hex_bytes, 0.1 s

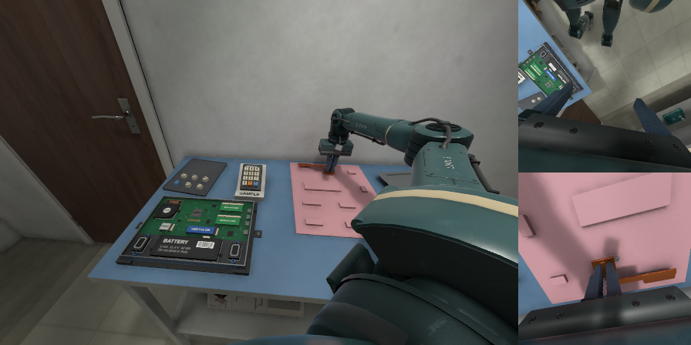R 285 420 616, 1 100 0, -100 1 8, 8. L -305 51 31, 0 100 0, -77 0 -64, 110. Base. Head -40 36. Camera 450, 0 58 81, 100 0 0

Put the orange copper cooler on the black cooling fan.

8008067C1800800800FEF800800800800800800000800800800800800
